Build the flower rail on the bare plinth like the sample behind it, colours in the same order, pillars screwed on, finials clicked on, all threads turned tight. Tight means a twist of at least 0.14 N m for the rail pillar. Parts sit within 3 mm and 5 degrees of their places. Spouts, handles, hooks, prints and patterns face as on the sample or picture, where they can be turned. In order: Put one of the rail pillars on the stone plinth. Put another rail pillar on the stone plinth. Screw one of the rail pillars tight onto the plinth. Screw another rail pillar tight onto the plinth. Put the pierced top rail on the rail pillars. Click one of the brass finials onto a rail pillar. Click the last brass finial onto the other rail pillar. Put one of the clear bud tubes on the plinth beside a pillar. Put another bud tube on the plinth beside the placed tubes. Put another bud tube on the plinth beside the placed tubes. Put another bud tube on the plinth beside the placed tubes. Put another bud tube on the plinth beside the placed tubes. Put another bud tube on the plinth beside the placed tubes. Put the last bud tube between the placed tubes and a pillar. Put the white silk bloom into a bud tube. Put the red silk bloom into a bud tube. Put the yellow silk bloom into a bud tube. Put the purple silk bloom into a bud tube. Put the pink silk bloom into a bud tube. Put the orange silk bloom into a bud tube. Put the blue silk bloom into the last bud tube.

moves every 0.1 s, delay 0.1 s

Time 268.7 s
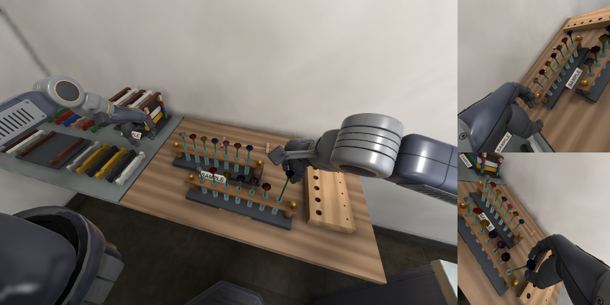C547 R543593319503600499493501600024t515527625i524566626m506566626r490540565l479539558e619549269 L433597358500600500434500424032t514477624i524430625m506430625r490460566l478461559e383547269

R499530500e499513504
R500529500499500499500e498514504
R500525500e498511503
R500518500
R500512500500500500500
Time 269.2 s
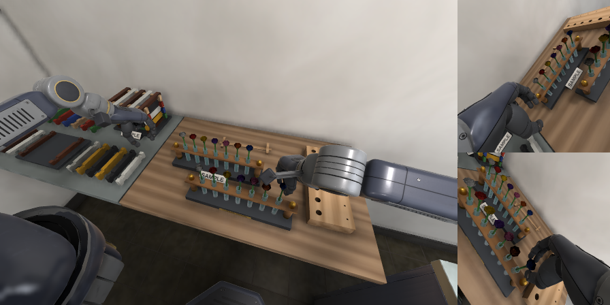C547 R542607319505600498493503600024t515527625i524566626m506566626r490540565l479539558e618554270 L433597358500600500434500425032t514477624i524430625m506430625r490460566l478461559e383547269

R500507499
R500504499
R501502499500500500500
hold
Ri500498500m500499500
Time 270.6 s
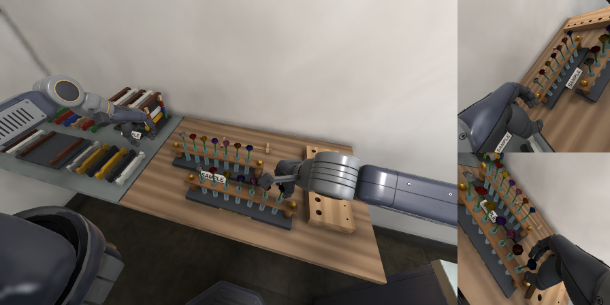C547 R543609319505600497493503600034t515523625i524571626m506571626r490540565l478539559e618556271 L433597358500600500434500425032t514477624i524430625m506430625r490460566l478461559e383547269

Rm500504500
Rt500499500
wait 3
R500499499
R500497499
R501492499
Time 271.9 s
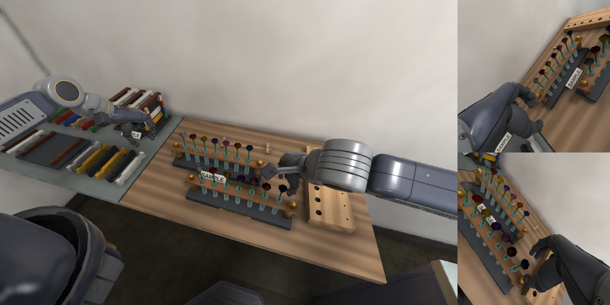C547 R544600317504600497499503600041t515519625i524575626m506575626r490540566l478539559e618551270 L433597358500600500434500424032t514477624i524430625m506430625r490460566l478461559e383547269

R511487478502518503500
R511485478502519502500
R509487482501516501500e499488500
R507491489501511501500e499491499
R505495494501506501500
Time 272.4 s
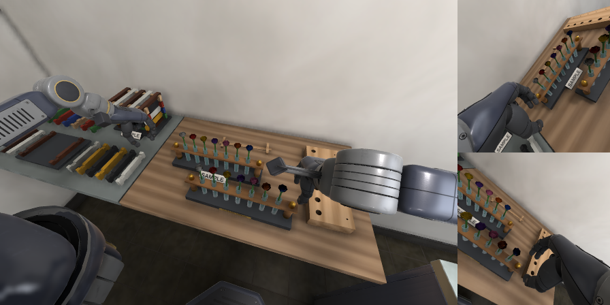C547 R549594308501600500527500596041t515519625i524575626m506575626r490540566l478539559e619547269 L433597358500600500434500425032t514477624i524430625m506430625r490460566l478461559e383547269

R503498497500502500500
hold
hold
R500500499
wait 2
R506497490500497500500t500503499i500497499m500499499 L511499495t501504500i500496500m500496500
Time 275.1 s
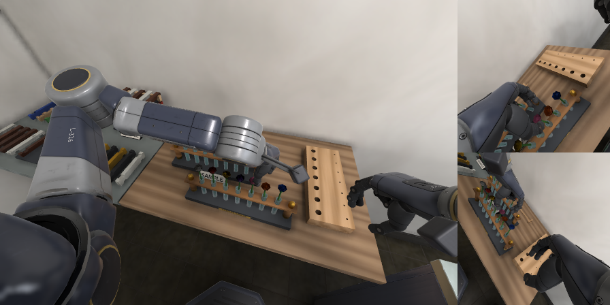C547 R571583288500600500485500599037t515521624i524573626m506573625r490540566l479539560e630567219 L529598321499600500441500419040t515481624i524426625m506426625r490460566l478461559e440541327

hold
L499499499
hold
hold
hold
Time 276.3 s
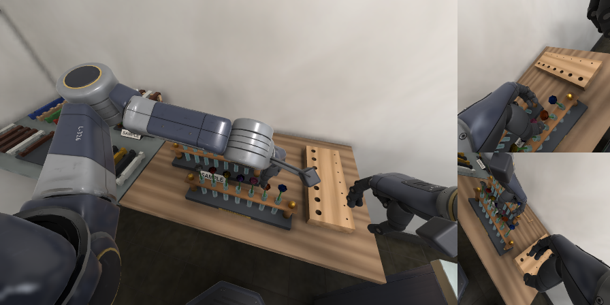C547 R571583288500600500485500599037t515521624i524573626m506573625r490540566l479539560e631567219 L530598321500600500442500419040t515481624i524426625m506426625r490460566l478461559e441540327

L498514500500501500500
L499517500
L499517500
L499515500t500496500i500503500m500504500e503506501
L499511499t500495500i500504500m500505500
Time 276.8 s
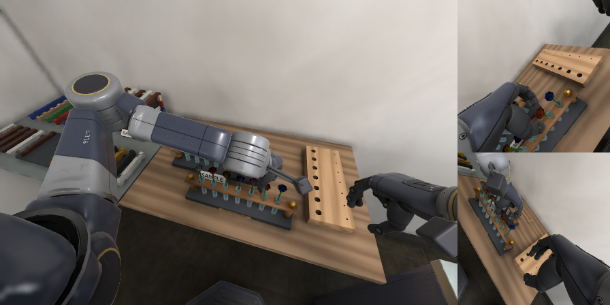C547 R571583288500600500485500599037t515521624i524573626m506573625r490540566l479539560e631567219 L530606321500600500441500419040t515480624i524426625m506426625r490460566l478461559e441545328

L499507499t500495500i500504500m500505500
Lt500496500i500504500m500505500
Lt500496500i500504500m500505500
Lt500496500i500504500m500505500
Lt500496500i500504500m500505500
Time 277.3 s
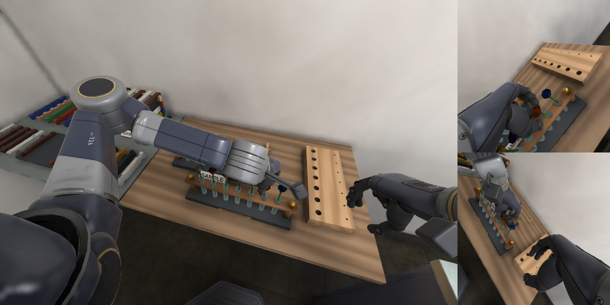C547 R571584288500600500485500599037t515521624i524573626m506573625r490540566l479539560e631567219 L530609322500600500441500419026t515474624i524432625m506434625r490460566l478461559e441547328

Lt500501500i500501501m500501500
Lt500499499i500499500
Lm500500499r500499499
L499497499t500496499i499501499m500502499l501500499
L499495499t500497500
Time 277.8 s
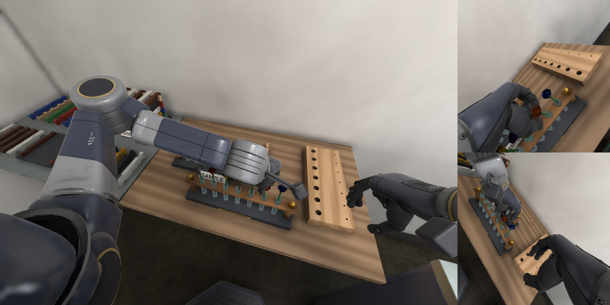C547 R571584288500600500485500599037t515521624i524573626m506573625r490540566l479539560e631567219 L530609322500600500441500419024t515473624i524433625m506435625r490460565l478461559e441546328

L499493500
L499492500i500501500
hold
L499498499
hold
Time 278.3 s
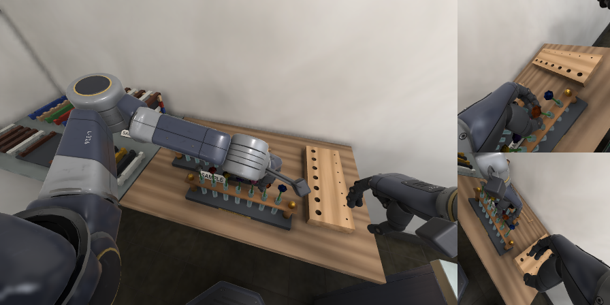C547 R571584288500600500485500599037t515521624i524573626m506573625r490540566l479539560e631567219 L530606322500600500441500419023t515472624i524434625m506436625r490459565l479461558e440545328

hold
hold
L502500501499500502500
L504500503497500503500
L504501503497500503500
L502503502498500502500
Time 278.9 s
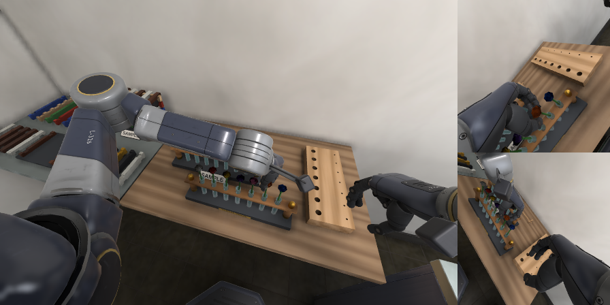C547 R571584288500600500485500599037t515521624i524573626m506573625r490540566l479539560e631567219 L531606323497600497441496419023t515472624i524434625m506436625r490459565l479461558e442545328

L500504501
L499505500
L499505499500500500500
L499504499
hold
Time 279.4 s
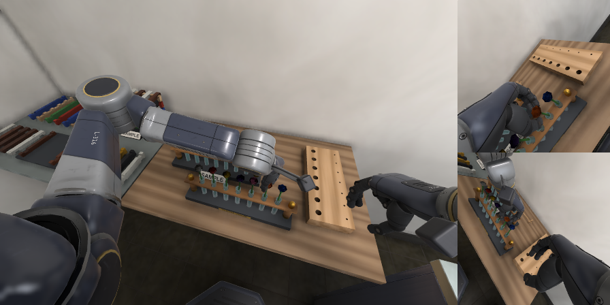C547 R571584288500600500485500599037t515521624i524573626m506573625r490540566l479539560e631567219 L532609323495600496441494419023t515472624i524434625m506436625r490459565l479461558e444547329

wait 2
Lt500499500m500501500
Lt500499500i500501500m500501500
Lt500502500i500498500m500498500
Lt500503500i500497500m500497500
Lt500504500i500495500m500495500
Lt500507500i500493500m500491500
Li500495500r500500501l500500501
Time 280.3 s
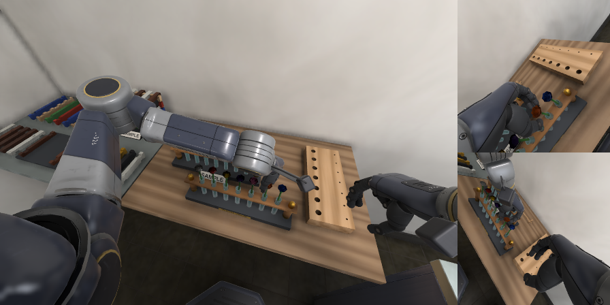C547 R571584288500600500485500599037t515521624i524573626m506573625r490540566l479539560e631567219 L532609323495600496441494419031t515476625i524430625m506432625r490459565l479461558e443547329

hold
Li500499500
hold
hold
hold
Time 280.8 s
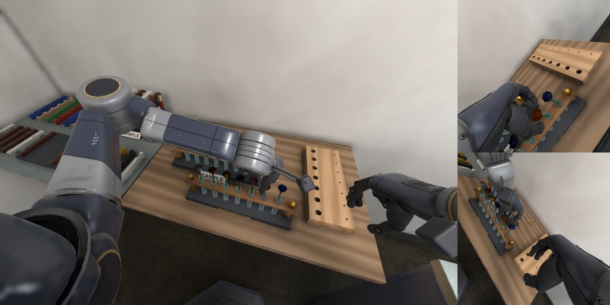C547 R571584288500600500485500599037t515521624i524573626m506573625r490540566l479539560e631567219 L532609323495600496441494419041t515481625i524425625m506425625r490459566l479461559e443547329

hold
L499498500
L499492499e499493499
L499484499e499489498
L497480499e497489497
L492480500500499500500e492489496
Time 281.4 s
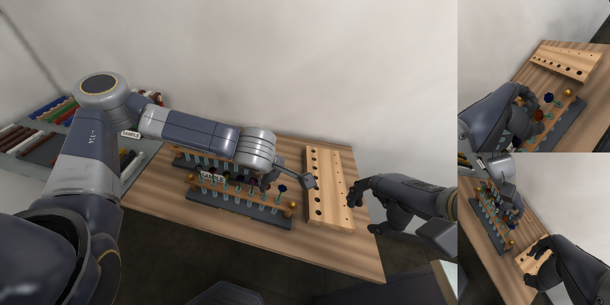C547 R571584288500600500485500599037t515521624i524573626m506573625r490540566l479539560e631567219 L532606323495600496441494419041t515481625i524425625m506425625r490459566l479461559e443544328

L482482500500498500500
L471485500500497500500
L461487500501496499500
L453487500501494499500e452506484
L450487500501493499500e451513480
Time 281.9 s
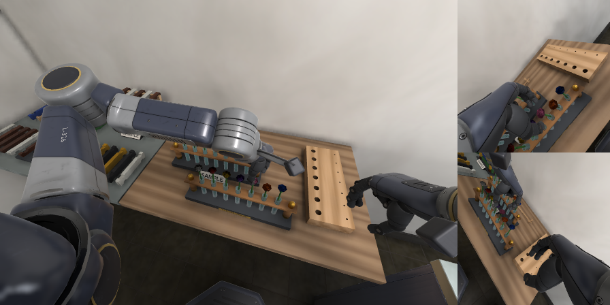C547 R571583288500600500485500599037t515521624i524573626m506573625r490540566l479539560e630567219 L520597324496600496445495417041t515481625i524425625m506425625r490459566l479461559e430540324

L450488500501492499500e452519477
L450489500501491499500e454523473
L449489500501491500500
L449489500501492500500
L450489500501493500500
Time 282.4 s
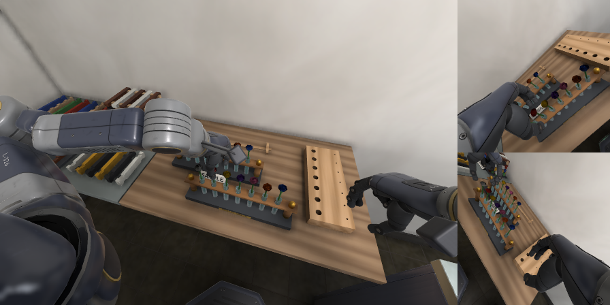C547 R571583288500600500485500599037t515521624i524573626m506573625r490540566l479539560e631567219 L493590324499600498458498409041t515481625i524425625m506425625r490459566l479461559e404549310

L453491499501493500500
L457494500501494500500e472514453
L466497500
L476499500500498500500
L485500500
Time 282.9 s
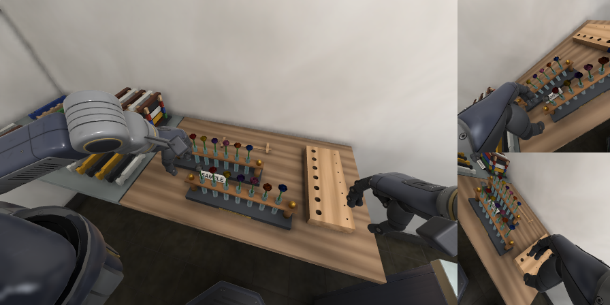C547 R571583288500600500485500599037t515521624i524573626m506573625r490540566l479539560e631567219 L468586325500600500468500405041t515481625i524425625m506425625r490459566l479461559e386559282

hold
L499500500
hold
hold
hold
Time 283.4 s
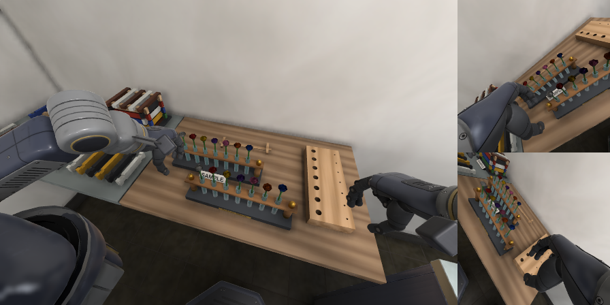C547 R571583288500600500485500599037t515521624i524573626m506573625r490540566l479539560e631567219 L465587325500600500469500405041t515481625i524425625m506425625r490459566l479461559e385560280

hold
hold
L501500498
hold
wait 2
R492503506500501500500t500499500i500501500m500501500
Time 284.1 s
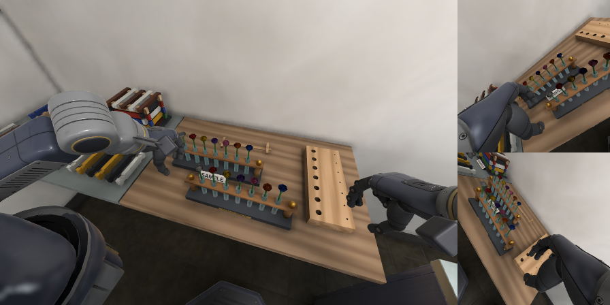C547 R571583288500600500485500599037t515521624i524573626m506573625r490540566l479539560e631567219 L466587325500600500469500405041t515481625i524425625m506425625r490459566l479461559e385560281

R483507513500502500500
R474511520500504500500
R467513526501506500500
R462514530501508499500
R459514532501509500500e479472574
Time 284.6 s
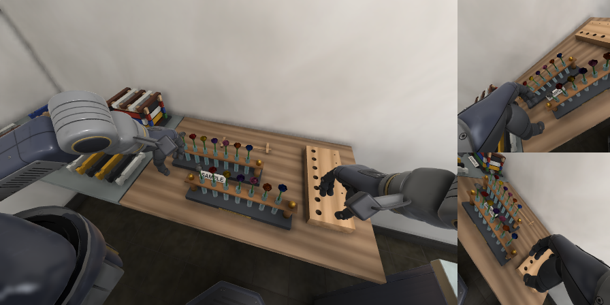C547 R557590300500600499493501600039t515520624i524573626m506574625r490540566l479539560e630557246 L466587325500600500469500405041t515481625i524425625m506425625r490459566l479461559e385560281

R458514532501509500500 L499499499
R459513531500509500500
R463512529500508500500
R467510525501506500500e466497542
R475508518501504500500e475498528
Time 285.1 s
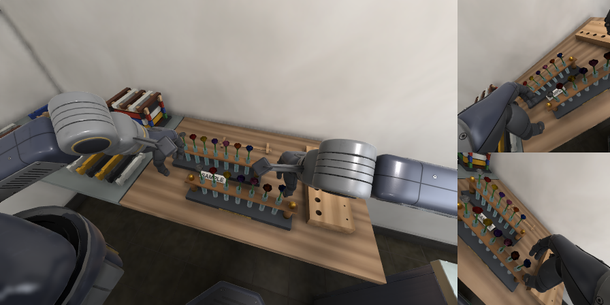C547 R536597317501600499508501600039t515520624i524573626m506574625r490540566l479539560e611550278 L466587325500600500469500405041t515481625i524425625m506425625r490459566l479461559e385560280

R484505512501502501500
R492502505
hold
hold
R501499499500500500500
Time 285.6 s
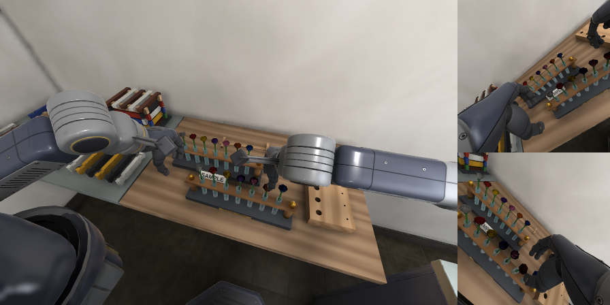C547 R531598321500600500510500599039t515520624i524573626m506574625r490540566l479539560e607550283 L466587325500600500469500405041t515481625i524425625m506425625r490459566l479461559e385560280

hold
hold
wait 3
R502500498
hold
hold
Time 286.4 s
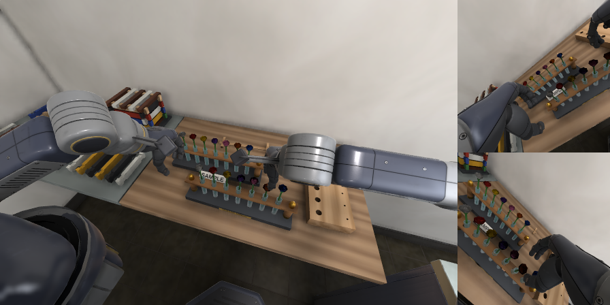C547 R531598321500600500510500599039t515520624i524573626m506574625r490540566l479539560e607550283 L466587325500600500469500405041t515481625i524425625m506425625r490459566l479461559e385560280

hold
R501504499
R502508498
R502513498
R501516498
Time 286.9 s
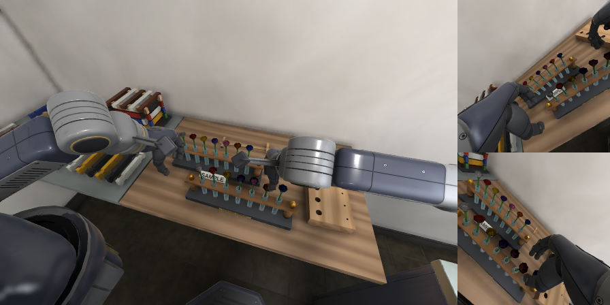C547 R532600320500600500510500599039t515520624i524573626m506574625r490540566l479539560e607551282 L466587325500600500469500405041t515481625i524425625m506425625r490459566l479461559e385560280

R501517498
R500515499t500504500i500495500m500496500e501505500
R501510499t500505500i500494500m500495500
R501506499t500505500i500494500m500495500
R500503499t500504500i500494500m500495500
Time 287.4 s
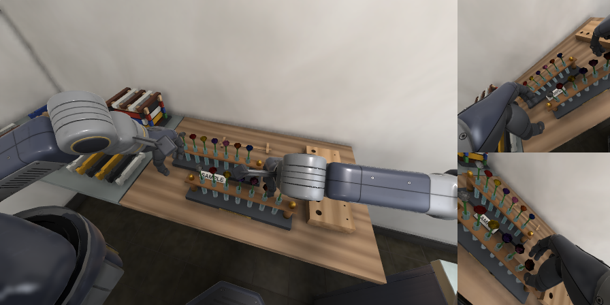C547 R532608320500600500510500599032t515523624i524570626m506570625r490540566l479539560e608555282 L466587325500600500469500405041t515481625i524425625m506425625r490459566l479461559e385560280

Rt500504500i500494500m500495500
Rt500504500i500494500m500495500
Rt500499500i500500499m500495500
Rm500495500
Rt500503499i499496499m500500499
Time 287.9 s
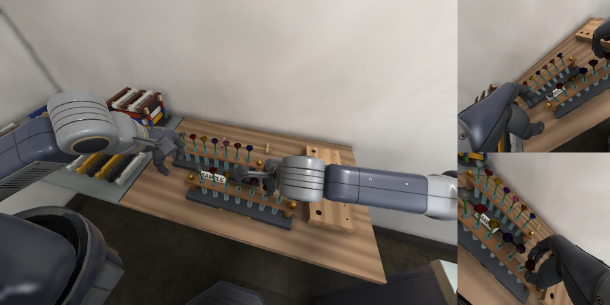C547 R532609320500600500510500599024t515525625i524564626m506562626r490540566l479539560e607556282 L466587325500600500469500405041t515481625i524425625m506425625r490459566l479461559e385560280

Rt500505499r500500499l500500499
Rm500501500
R501497498
R501495498t501503500r500501499
R501493499
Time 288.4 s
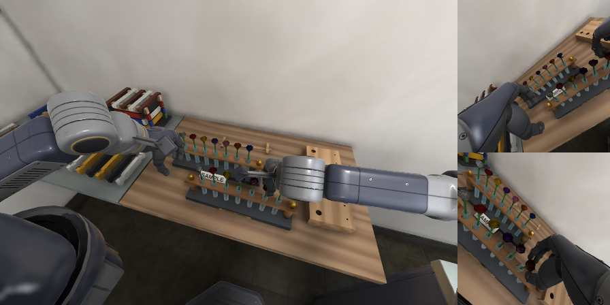C547 R532608320500600500510500599022t514526624i524563626m506563625r490540565l478539559e608555282 L466587325500600500469500405041t515481625i524425625m506425625r490459566l479461559e385560280

R500492499
hold
hold
hold
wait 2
R502499503497500500500
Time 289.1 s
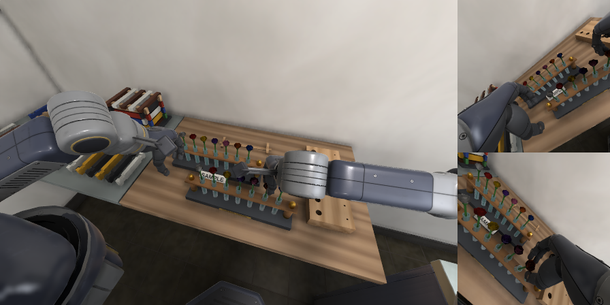C547 R532606320500600500510500599022t514526625i524563626m506563626r490541564l478539559e607555282 L466587325500600500469500405041t515481625i524425625m506425625r490459566l479461559e385560280

R503500507494500501500
R503501507494500502500
R502502505496500502500
R501503502
R501505500
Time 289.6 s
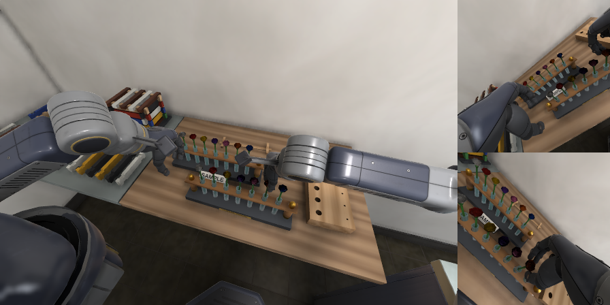C547 R533607323498600491510509599022t514526625i524563626m506563626r490541564l478539559e608556282 L466587325500600500469500405041t515481625i524425625m506425625r490459566l479461559e385560280

R501505499500500500500
R500504499
R500502499
hold
hold
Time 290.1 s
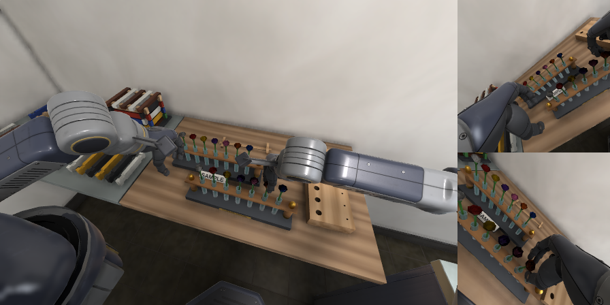C547 R533609323498600491510509599022t514526625i524563626m506563626r490541564l478539559e608557282 L466587325500600500469500405041t515481625i524425625m506425625r490459566l479461559e385560280

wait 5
Rt500502500i500499500
Rt500501500i500499500
Rt500499500i500501500m500502500
Rt500497500i500503500m500503500
Rt500496500i500504500m500505500
Rt500493500i500509500m500508500
Rt501495500i500509500m500509500r500500501l500500501
hold
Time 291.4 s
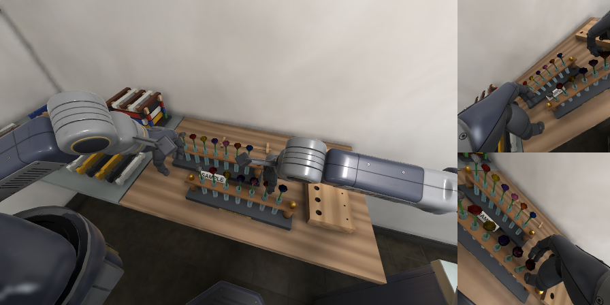C547 R533609323498600491510509599036t514520625i524570626m506570626r490541565l478539559e608557282 L466587325500600500469500405041t515481625i524425625m506425625r490459566l479461559e385560280

hold
Rr500500501
hold
hold
Rt500501500l501500500
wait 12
R501498499
R501497499
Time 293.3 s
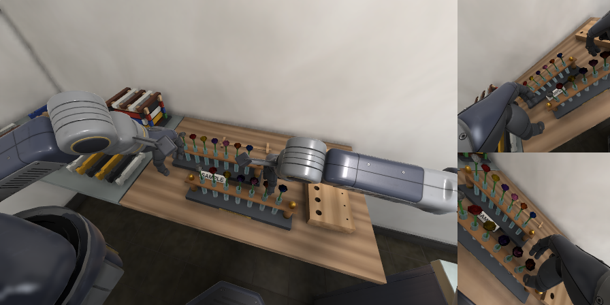C547 R533609323498600491510509599041t515519625i524575626m506575626r490541566l479539560e608557282 L466587325500600500469500405041t515481625i524425625m506425625r490459566l479461559e385560280

R500495499e500494500
R500492498
R500485499
R501480498
R504482496500501500500
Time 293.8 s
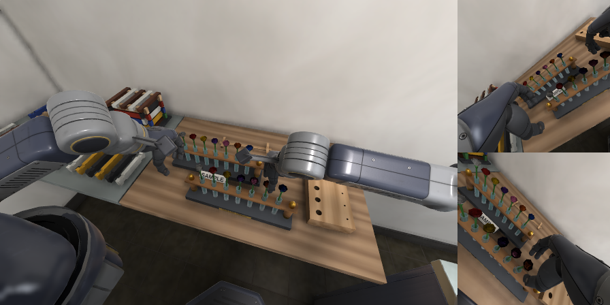C547 R533604323498600491510509599041t515519625i524575626m506575626r490541566l479539560e608553282 L466587325500600500469500405041t515481625i524425625m506425625r490459566l479461559e385560280

R508487492501502500500
R516491484502505499500
R524491477503508499500e516491482
R528488473504511498500
R528486472505512498500
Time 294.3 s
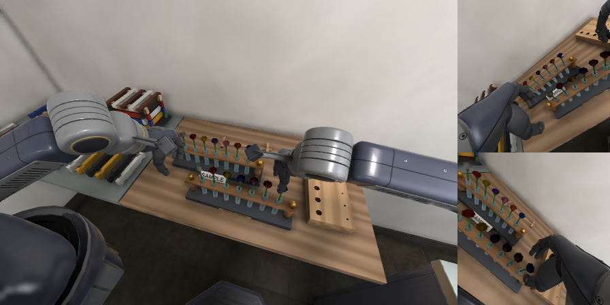C547 R541598316498600495520505598041t515519625i524575626m506575626r490541566l479539560e614549274 L466587325500600500469500405041t515481625i524425625m506425625r490459566l479461559e385560280

R522489476504509499500
R515493483501505499500
R508496491500502499500
hold
hold
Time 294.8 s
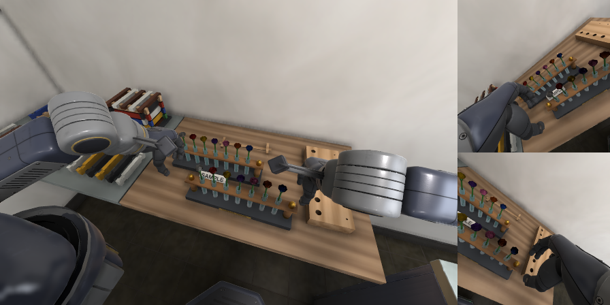C547 R549594308500600500531500595041t515519625i524575626m506575626r490541566l479539560e619548269 L466587325500600500469500405041t515481625i524425625m506425625r490459566l479461559e385560280

hold
hold
hold
hold
hold
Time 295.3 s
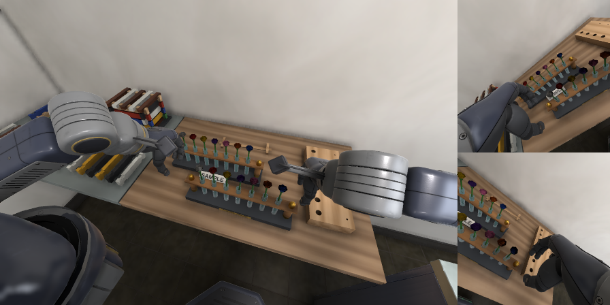C547 R549593308500600500531500595041t515519625i524575626m506575626r490541566l479539560e619548269 L466587325500600500469500405041t515481625i524425625m506425625r490459566l479461559e385560280

hold
hold
hold
hold
hold
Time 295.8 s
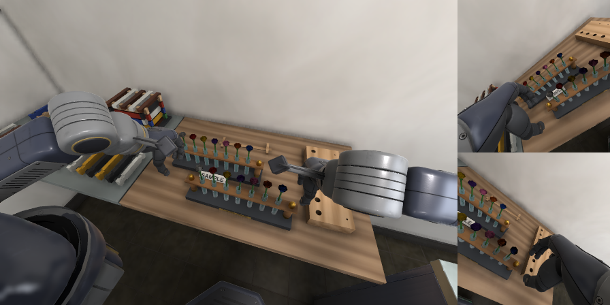C547 R549593308500600500531500595041t515519625i524575626m506575626r490541566l479539560e619548269 L466587325500600500469500405041t515481625i524425625m506425625r490459566l479461559e385560280

done
